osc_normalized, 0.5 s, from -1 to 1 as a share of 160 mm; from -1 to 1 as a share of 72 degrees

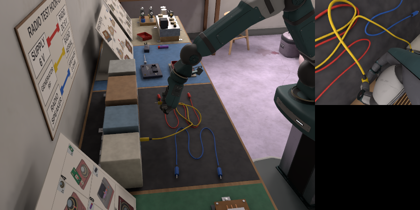R 645 -73 62, 39 -63 -68, 26 78 -57, 1, tips 18 34 107, 18 56 108, 7 46 63. Base. Camera 833 772 655, -16 -81 -57, -98 22 -3

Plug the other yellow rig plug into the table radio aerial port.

[0.251, 0.145, -0.063, -0.052, 0.076, 0.156, 1.00, 0.000, 0.006, -0.004, 0.000, 0.004, -0.007, 0.000, 0.000, 0.000, 0.000, 0.000, 0.000]
